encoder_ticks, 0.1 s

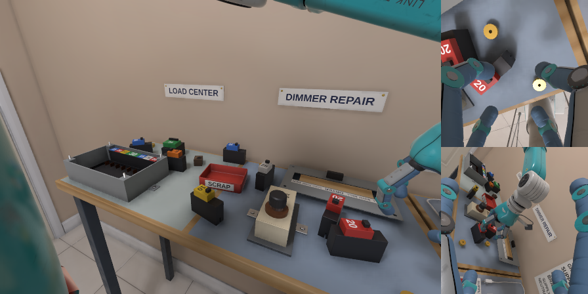R joints 19 54 -3 107 136 -70 25, 403 -236 1166, 3 100 -7, 100 -3 4, 126, tips 0 -73 123, 72 0 123, 0 72 123, -72 0 123. L joints 95 24 -95 83 -91 75 27, 479 45 973, 14 12 -98, 63 -78 -1, 57, tips 0 35 123, 35 0 123, 0 -35 123, -35 0 123. Torso joints 519. Base. Head 48 22. Camera 138 69 1151, 62 69 -37, 74 -67 0
2267,2664,2018,3260,3598,1253,2336,126,0,-73,123,72,0,123,0,72,123,-72,0,123,3125,2319,972,2997,1014,2898,2361,57,0,35,123,35,0,123,0,-35,123,-35,0,123,519,0,0,2048,2595,2297

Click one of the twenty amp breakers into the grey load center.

2267,2664,2018,3260,3598,1253,2336,126,0,-73,123,72,0,123,0,72,123,-72,0,123,3128,2341,947,3056,971,2888,2405,57,0,36,123,35,0,123,0,-35,123,-35,0,123,519,0,0,2048,2595,2297
